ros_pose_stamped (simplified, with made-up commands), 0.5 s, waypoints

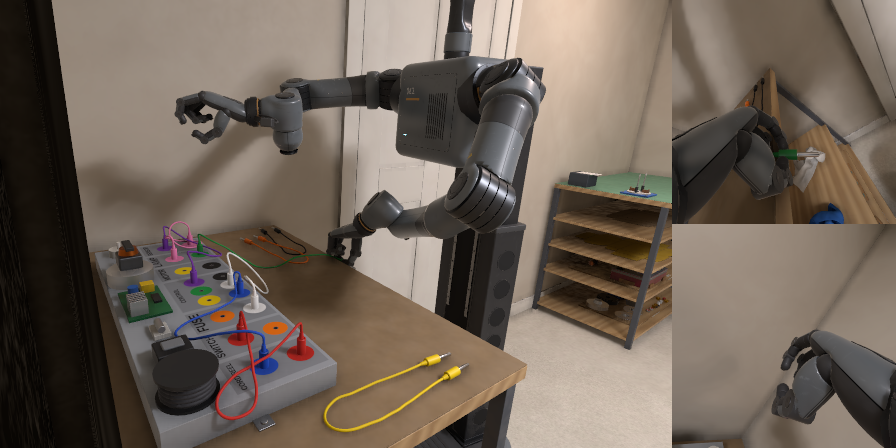R 683 -100 346, 72 -25 -65, 61 -23 76, 9, tips 18 28 108, 26 65 108, 6 44 75, -13 40 67. L 303 -85 -14, 19 -3 -98, -35 93 -10, 0, tips 16 -34 107, 25 -56 108, 6 -44 68, -13 -40 60. Base. Camera 762 864 408, -40 -87 -28, -91 41 4
right_pose: {position: {x: 0.6829, y: -0.1003, z: 0.3457}, orientation: {x: 0.745, y: 0.521, z: 0.243, w: 0.339}}
right_gripper: {position: 0.0094}
right_thumb: {thumb_x: 0.0175, thumb_y: 0.0283, thumb_z: 0.1079}
right_index: {index_x: 0.0256, index_y: 0.0646, index_z: 0.1084}
right_middle: {middle_x: 0.0056, middle_y: 0.0439, middle_z: 0.0750}
right_ring: {ring_x: -0.0131, ring_y: 0.0403, ring_z: 0.0666}
left_pose: {position: {x: 0.3032, y: -0.0854, z: -0.0139}, orientation: {x: -0.184, y: 0.978, z: -0.032, w: 0.092}}
left_gripper: {position: 0.0000}
left_thumb: {thumb_x: 0.0159, thumb_y: -0.0338, thumb_z: 0.1071}
left_index: {index_x: 0.0248, index_y: -0.0562, index_z: 0.1084}
left_middle: {middle_x: 0.0056, middle_y: -0.0436, middle_z: 0.0681}
left_ring: {ring_x: -0.0133, ring_y: -0.0405, ring_z: 0.0599}
base: {forward: 0.0000, left: 0.0000, turn_left: 0.000}

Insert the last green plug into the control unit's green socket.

right_pose: {position: {x: 0.6831, y: -0.1004, z: 0.3457}, orientation: {x: 0.745, y: 0.521, z: 0.243, w: 0.339}}
right_thumb: {thumb_x: 0.0176, thumb_y: 0.0282, thumb_z: 0.1085}
right_index: {index_x: 0.0254, index_y: 0.0645, index_z: 0.1084}
right_middle: {middle_x: 0.0056, middle_y: 0.0439, middle_z: 0.0749}
right_ring: {ring_x: -0.0134, ring_y: 0.0406, ring_z: 0.0670}
left_pose: {position: {x: 0.3039, y: -0.0855, z: 0.0225}, orientation: {x: -0.184, y: 0.978, z: -0.032, w: 0.092}}
left_gripper: {position: 0.0002}
left_thumb: {thumb_x: 0.0191, thumb_y: -0.0449, thumb_z: 0.1020}
left_index: {index_x: 0.0238, index_y: -0.0452, index_z: 0.1023}
left_middle: {middle_x: 0.0056, middle_y: -0.0446, middle_z: 0.0643}
left_ring: {ring_x: -0.0133, ring_y: -0.0415, ring_z: 0.0569}
